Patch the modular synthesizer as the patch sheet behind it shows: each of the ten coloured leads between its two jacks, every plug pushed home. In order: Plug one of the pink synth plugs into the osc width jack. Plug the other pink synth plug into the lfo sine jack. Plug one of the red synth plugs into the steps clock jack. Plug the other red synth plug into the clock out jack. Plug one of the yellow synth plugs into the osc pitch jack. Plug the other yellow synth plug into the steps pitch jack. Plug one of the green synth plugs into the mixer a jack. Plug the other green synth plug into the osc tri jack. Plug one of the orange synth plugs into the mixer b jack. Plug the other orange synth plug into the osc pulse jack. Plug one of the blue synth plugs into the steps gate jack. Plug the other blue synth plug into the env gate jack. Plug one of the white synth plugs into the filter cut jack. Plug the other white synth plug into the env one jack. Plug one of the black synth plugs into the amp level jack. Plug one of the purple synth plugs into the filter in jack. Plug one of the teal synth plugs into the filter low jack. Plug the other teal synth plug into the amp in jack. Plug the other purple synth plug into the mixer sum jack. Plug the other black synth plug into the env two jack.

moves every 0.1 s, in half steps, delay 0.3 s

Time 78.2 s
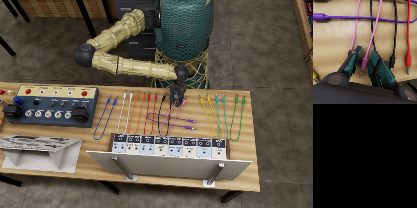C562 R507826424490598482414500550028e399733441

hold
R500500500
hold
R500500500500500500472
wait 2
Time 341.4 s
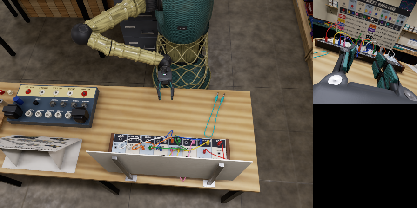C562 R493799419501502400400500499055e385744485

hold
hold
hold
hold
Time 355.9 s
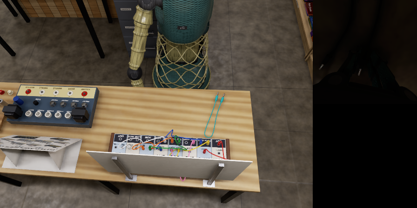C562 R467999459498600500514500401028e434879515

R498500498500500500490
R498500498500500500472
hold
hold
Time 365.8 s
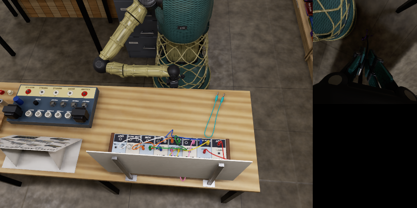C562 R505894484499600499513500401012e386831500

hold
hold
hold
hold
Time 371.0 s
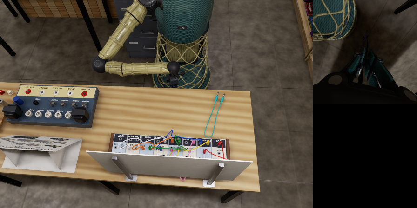C562 R505884484499600499513500401012e385827498

hold
hold
hold
hold
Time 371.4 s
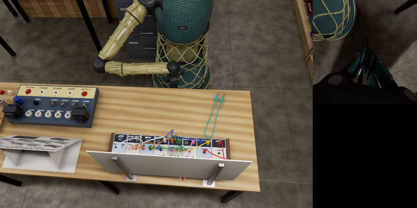C562 R505884484499600499513500401012e385827498

hold
hold
hold
hold
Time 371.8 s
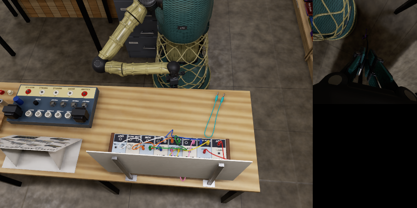C562 R505884484499600499513500401012e385827498

hold
hold
hold
hold
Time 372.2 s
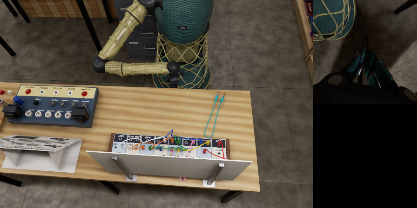C562 R505884484499600499513500401012e385827498

hold
hold
hold
hold
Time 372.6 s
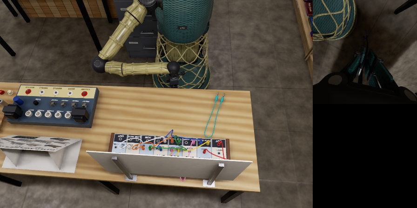C562 R505884484499600499513500401012e385827498

hold
hold
hold
hold
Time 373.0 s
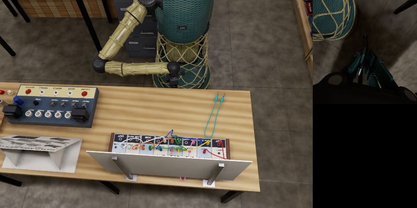C562 R505884484499600499513500401012e385827498

hold
hold
hold
hold
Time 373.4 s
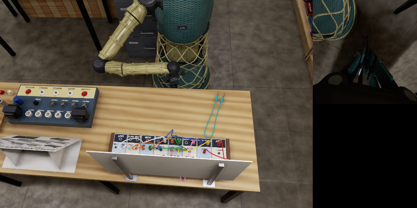C562 R505884484499600499513500401012e385827498

hold
hold
hold
hold
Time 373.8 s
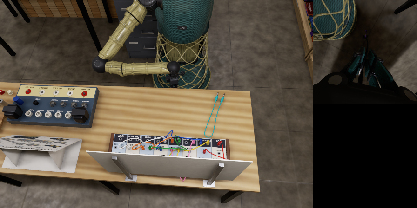C562 R505884484499600499513500401012e385827498

hold
hold
hold
hold
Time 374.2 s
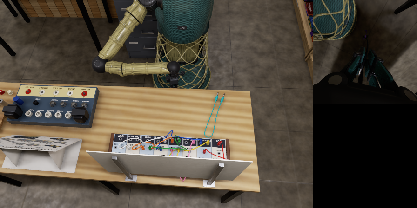C562 R505884484499600499513500401012e385827498

Re500492496
Re499474486
Re498456476
Re498448472
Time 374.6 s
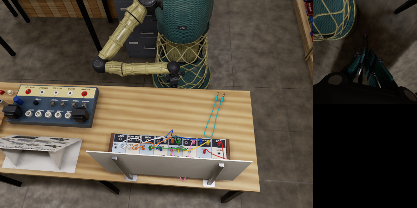C562 R505884484499600500513500401012e385827498

Re500448472
Re502446472
Re504446472
R502498500e504448474
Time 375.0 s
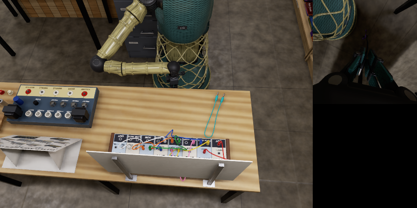C562 R505884484499600499513499401012e385819494

Re506446473
Re508442473
Re510446475
Re512444475
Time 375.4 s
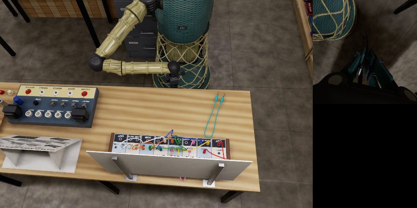C562 R505884484499600499513499401012e386808488

Re514442475
Re516440475
Re514448479
Re509468487
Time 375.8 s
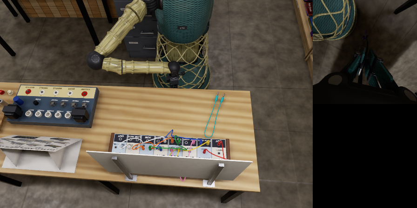C562 R505884484500600499513499401012e389796482

hold
hold
hold
hold
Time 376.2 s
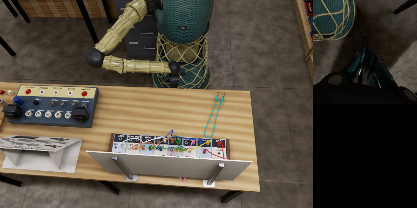C562 R505884484499600499513499401012e392786477

R500494500
R500484500
R500458500
R500430502
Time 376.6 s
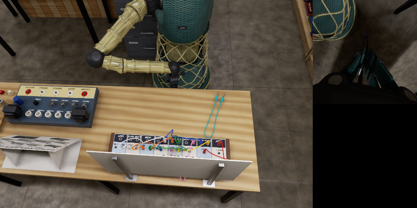C562 R505884484499600499513500401012e392786477

R502406502
R502390500
R502382500e485432511
R502380502
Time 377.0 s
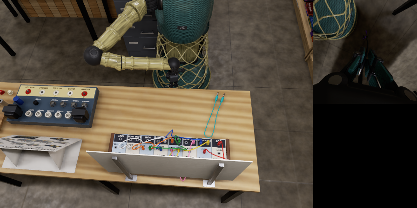C562 R504873484500600499513499401012e391780478

R500380502
R500378500e491422517
R502380500e493432517
R502382500e493430519
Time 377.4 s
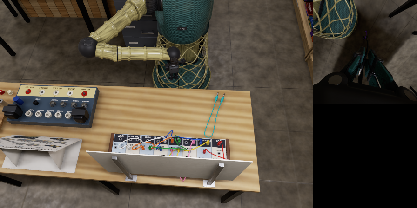C562 R505847484500600499513499401012e388764480

R502382500502500500500e494434523
R502380500502502498500
R502380500502504496500
R504380500502504496500e492444529
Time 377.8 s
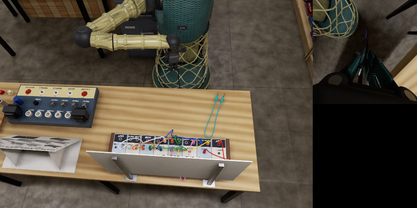C562 R505821484500600499513499401012e386748484

R506380500502506494500e490452529
R506380500501506492500e488452533
R506380502503508490500e488456533
R506378500503510488500e488460533
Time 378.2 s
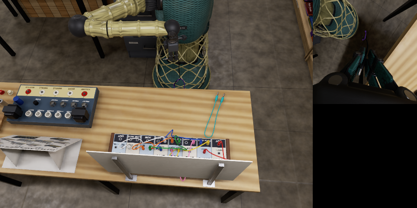C562 R505795484503600499511499401012e384734490

R508380499501510486500e490464531
R508380499501512484500e490466531
R508380499501514484500e492466531
R510380499501514482500e494468529
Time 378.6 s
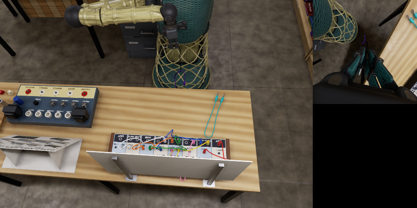C562 R506769484511599500504500400012e381724498

R510380499499514482500e496468528
R510380499499514480500e498468528
R510380499499514482500e502470522
R508380499499512484500
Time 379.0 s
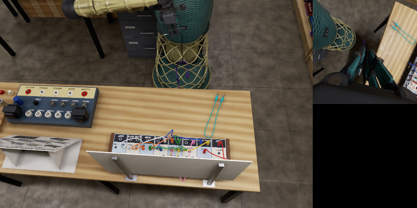C562 R508743484524597498494500400012e380717504

R508380499497510484500
R508382499497510486500
R508382499497510488500
R508382499497508490500e525458510
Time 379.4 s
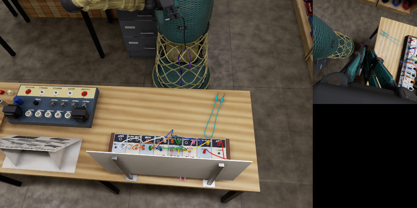C562 R510717484535593494484500401012e380710510

R506382500497506492500e531458506
R506386502497506492500
R504400502
R504420502498502496500
